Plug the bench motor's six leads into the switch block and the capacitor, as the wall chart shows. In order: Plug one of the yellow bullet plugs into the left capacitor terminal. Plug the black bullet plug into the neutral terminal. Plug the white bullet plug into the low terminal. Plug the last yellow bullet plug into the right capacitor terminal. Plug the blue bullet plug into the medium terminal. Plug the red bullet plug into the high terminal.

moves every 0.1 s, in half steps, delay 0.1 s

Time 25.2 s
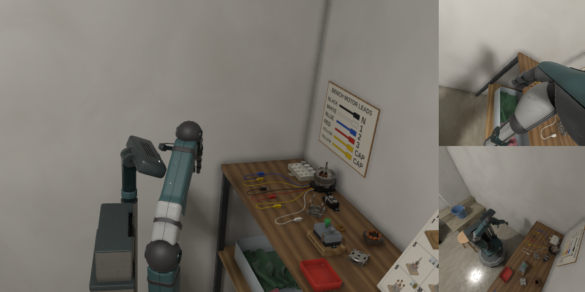C524 R489687602500600500521500598096t515488623i521606624m504606625e476704518

hold
Rm500498500
Ri498500500m500481499
Ri496500500m500456485
Ri495500500m501444462
Rm502457456
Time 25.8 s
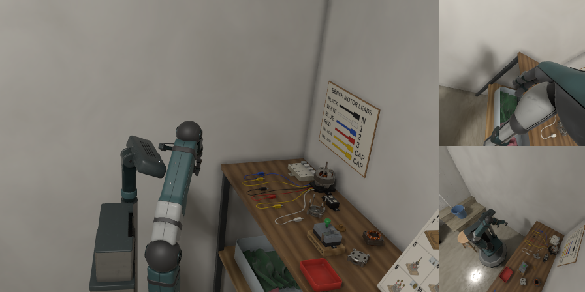C524 R489687602500600500521500598081t515488623i518606624m504563611e476704518

Ri498500500m502481467
Rm501495486
Rm501498493
Rm500500495
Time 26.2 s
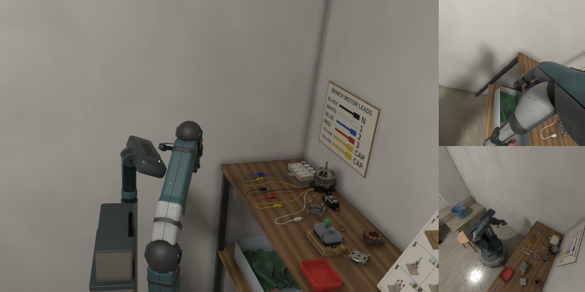C524 R489687602500600500521500598071t515488623i516605624m506543578e476704517

R500498500m500500496
R500492500e500492500
R500486500e499486498
R500480500e499478498
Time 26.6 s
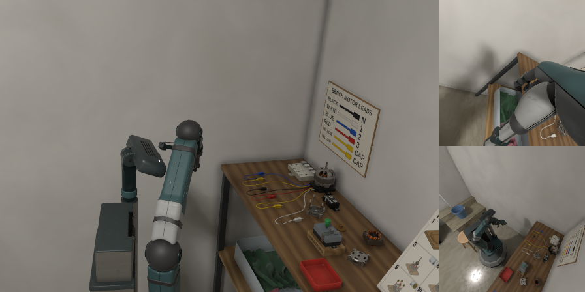C524 R489686602500600500521500598072t515488623i516605624m506543574e476702518

R500474500e499472498
R500466500e500464500
R500460500e500460500
R500454500e501458504
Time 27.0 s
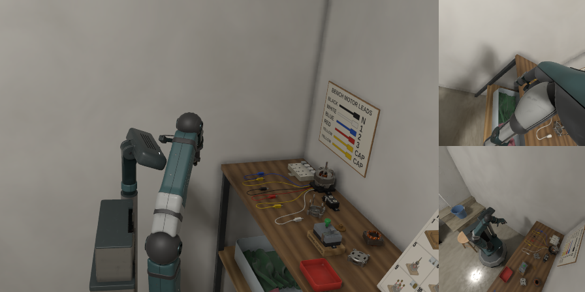C524 R489678602500600500521500598072t515488623i516605624m506543574e476695518

R500448500e501456510
R500450500e502456508
R500456500e501458502
R500460500e499460498
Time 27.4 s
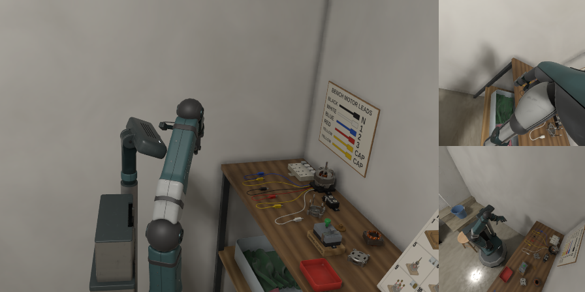C524 R489668602500600500521500598072t515488623i516605624m506543574e476686519

R500460500e499460498
R500458500e500458500
R500458500e500458500
R500458500e500458500
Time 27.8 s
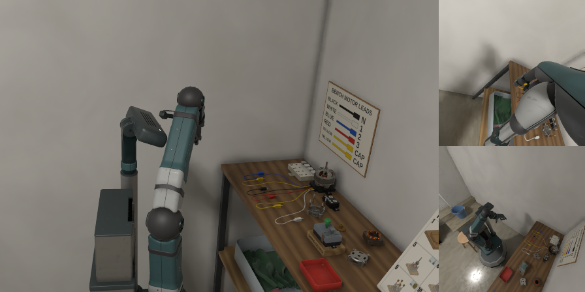C524 R489659602500600500521500598072t515488623i516605624m506543574e476677519

R499458498e499458498
R499458498e500458500
R500460500e500460500
R501460502e500460500
